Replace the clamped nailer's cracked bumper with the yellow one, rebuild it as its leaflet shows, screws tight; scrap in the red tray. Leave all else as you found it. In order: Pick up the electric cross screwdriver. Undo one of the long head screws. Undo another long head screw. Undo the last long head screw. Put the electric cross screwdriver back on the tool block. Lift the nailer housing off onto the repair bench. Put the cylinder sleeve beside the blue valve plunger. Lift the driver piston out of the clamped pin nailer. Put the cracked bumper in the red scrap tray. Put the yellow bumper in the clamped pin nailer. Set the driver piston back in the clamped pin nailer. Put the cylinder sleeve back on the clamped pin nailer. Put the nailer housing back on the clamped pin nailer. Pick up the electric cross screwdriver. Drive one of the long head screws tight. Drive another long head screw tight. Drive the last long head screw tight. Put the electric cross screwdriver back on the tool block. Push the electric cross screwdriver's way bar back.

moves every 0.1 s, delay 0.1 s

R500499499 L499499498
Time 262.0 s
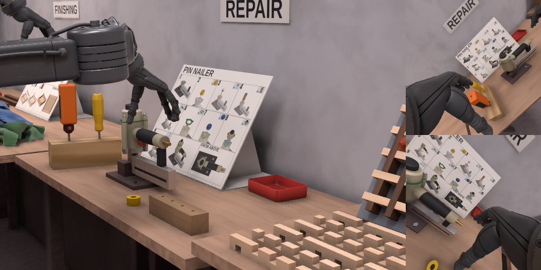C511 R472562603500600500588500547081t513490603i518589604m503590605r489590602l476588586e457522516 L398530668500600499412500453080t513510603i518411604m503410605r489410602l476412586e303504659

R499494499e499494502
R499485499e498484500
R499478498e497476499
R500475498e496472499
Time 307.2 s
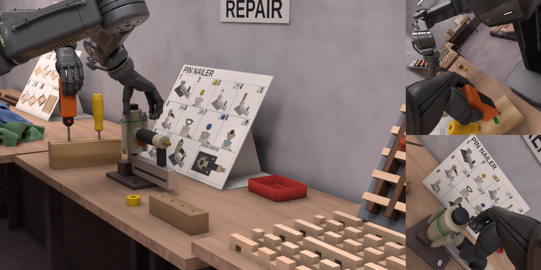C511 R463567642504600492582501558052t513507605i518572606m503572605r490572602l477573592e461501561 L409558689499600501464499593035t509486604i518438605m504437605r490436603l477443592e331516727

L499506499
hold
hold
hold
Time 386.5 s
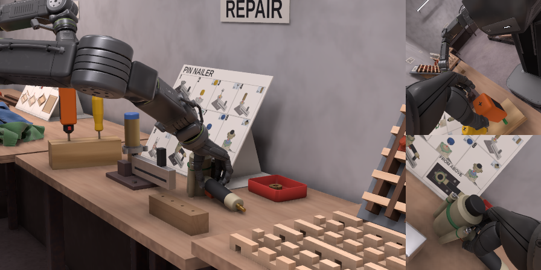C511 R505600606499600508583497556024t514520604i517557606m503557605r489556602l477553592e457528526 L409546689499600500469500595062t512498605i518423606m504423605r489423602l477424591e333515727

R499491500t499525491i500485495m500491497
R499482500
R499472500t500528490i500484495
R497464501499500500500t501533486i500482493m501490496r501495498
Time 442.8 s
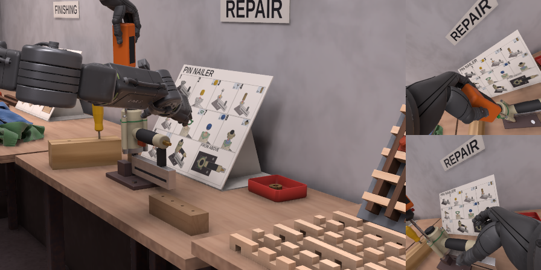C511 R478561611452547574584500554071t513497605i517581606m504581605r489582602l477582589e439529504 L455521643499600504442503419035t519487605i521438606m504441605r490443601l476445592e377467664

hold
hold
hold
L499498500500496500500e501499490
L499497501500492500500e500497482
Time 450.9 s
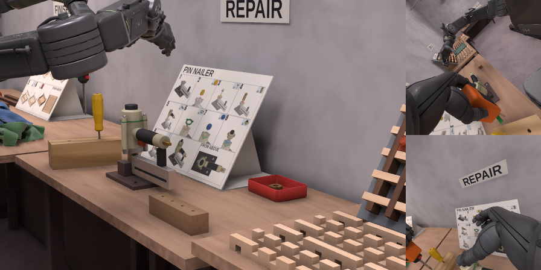C511 R468523629452547574584500554071t513497605i518581605m504581605r489582602l477582589e447518513 L421527681500600500448500585035t517488605i519439606m504441605r490444601l476445592e344503723

L477515514500522500500e491505503
L478515512500520500500e491500501
L480515511500518501500e490497500
L482516509500516501500e491492498
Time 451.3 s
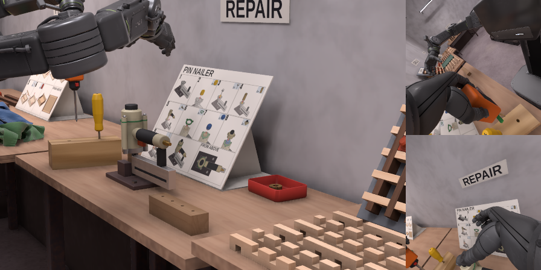C511 R468523629452547574584500554071t513497605i518581605m504581605r489582602l477582589e447518513 L414533686501600500470501595035t519488605i519439606m504441605r490445601l476445592e340506725

L485516508500513501500e493490497
L489516506500511500500e495493498
R499499499 L492515504500508500500
L495513502
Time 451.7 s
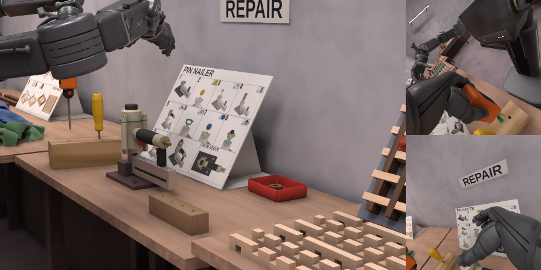C511 R468523629452547574584500554071t513497605i518581605m504581605r489582602l477582589e447518513 L410539688500600499485501599035t519488605i519439606m504441605r490445601l476445592e337504724

L497511500
L499507499501501500500
L499503499
hold
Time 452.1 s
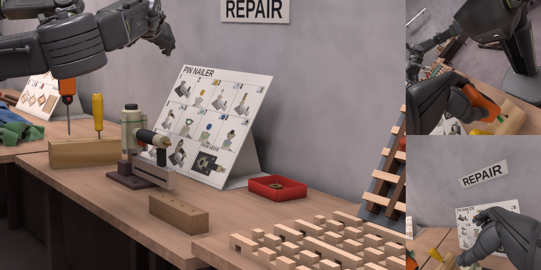C511 R468523629452547574584500554071t513497605i518581605m504581605r489582602l477582589e447518513 L409542689500600500488500599035t519488605i519439606m504441605r490445601l476445592e337505725

hold
hold
hold
hold
L499498499
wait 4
L499499499
hold
hold
L500499498500500501500
L500501497501500502500
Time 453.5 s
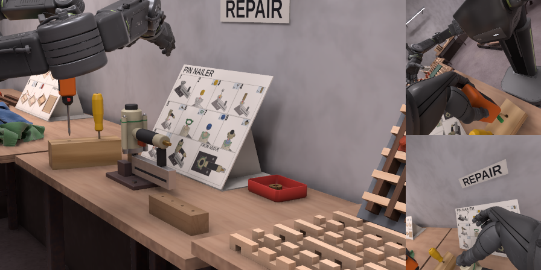C511 R468523629452547574584500554071t513497605i518581605m504581605r489582602l477582589e447518513 L410543689500600500488500599035t519488605i519439606m504441605r490445601l476445592e337505725

L500506497
L499511498t499453479m500514494r501509496
L499517499
L499521500
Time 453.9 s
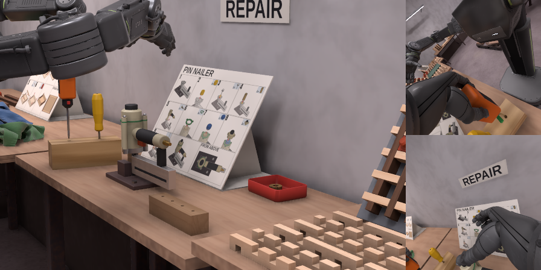C511 R468523629452547574584500554071t513497605i518581605m504581605r489582602l477582589e447518513 L410545688498600501488499599035t519488605i519439606m504441605r490445600l476445592e338505725

L499526500
L499529499e502508502
L499535499t500453478i498526490m500512496r499502501
L500541502
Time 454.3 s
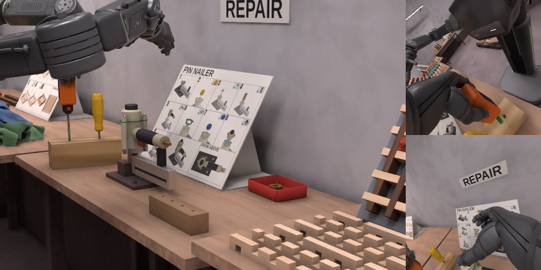C511 R468522628452547574584499554071t513497605i518581605m504581605r489582602l477582589e447518513 L409550687499600501488499599035t518489605i519440605m504443603r491446599l476445592e338507725

L501540504
L499518503t500453479m500513495r501505499
L496506498
hold
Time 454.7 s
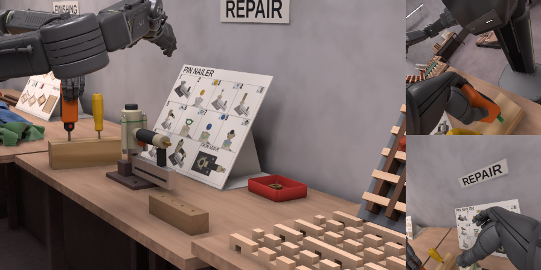C511 R469523629452547574584500554071t513497605i518581605m504581605r489582602l477582589e447518513 L410561688498600500488500599034t518488604i515439605m503442604r489445601l476445592e339511726

hold
hold
hold
hold
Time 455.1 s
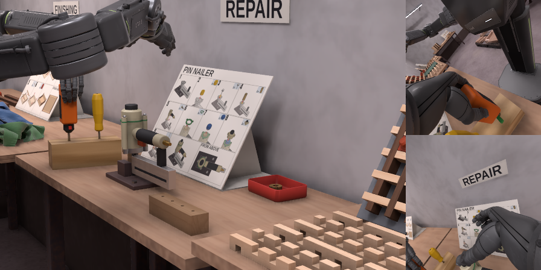C511 R468523629452547574584500554071t513497605i518581605m504581605r489582602l477582589e447518513 L410562688498600500488499599034t518488604i515439605m503442604r490445601l476445592e339512726

Lt498474494i502514497m501507498r500503499
Lt501500500i500501500m500501500r500501500
L499497500t500501500i500499500m500499500r500499500l500499500
L499496500t500501500i499498500m500498500r500498500l500498500
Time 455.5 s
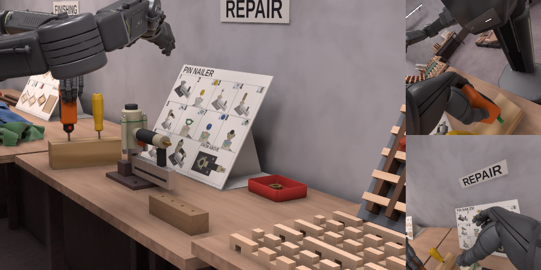C511 R468523629452547574584500554071t513497605i518581605m504581605r489582602l477582589e447518513 L410562688498600501488499599037t519490605i516438605m503442604r490445601l476445592e338512726

L499495500t499500499i499498500m500497500r500497500l500497500
L499494500t499501499i499497500m500497500r500497500l500496500
L499489500t497506499i500492500m500492500r500489500l500487500
L499483499t496508500i502487500m500487501r500484501l500482500
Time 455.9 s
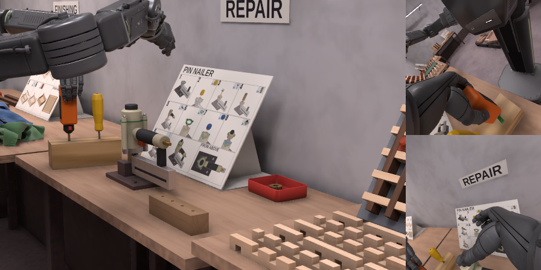C511 R468523629452547574584500554071t513497605i518581605m504581605r489582602l477582589e447518513 L410560688498600501488499599042t518491604i514435605m503438605r490441601l476441592e338511726

L499474499t496508501i503487500m500486501r500485501l500483499
L499467499t497504501i502493500m501491501r500489500l501491498e500487497
L499467500t498501501i501499500m501496500l501497499e501486496
L498470499t499499500i501501500e501486496
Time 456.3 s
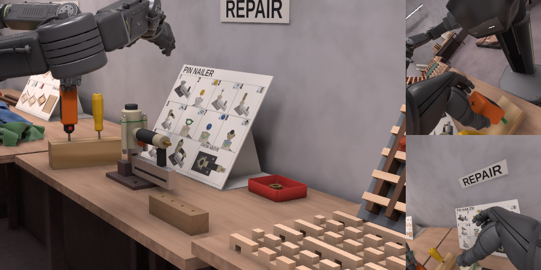C511 R468523629452547574584500554071t513497605i518581605m504581605r489582602l477582589e447518513 L410552688498600501488499599064t514500605i517422605m503424606r489424602l477423591e338509726

L495474497
L490477493t499499500
L479482487
L469487481
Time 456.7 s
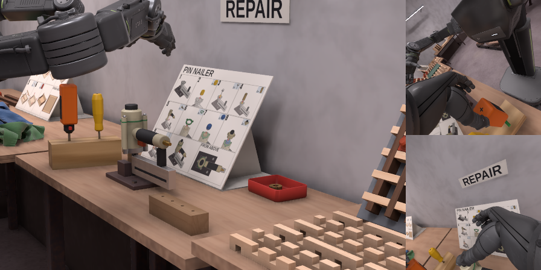C511 R468523629452547574584500554071t513497605i518581605m504581605r489582602l477582589e447518513 L408544687498600501488499599062t513498605i518423605m504423606r489423602l477422591e337505725

L464492478
L465494478
L469497480e477502499
L474498483
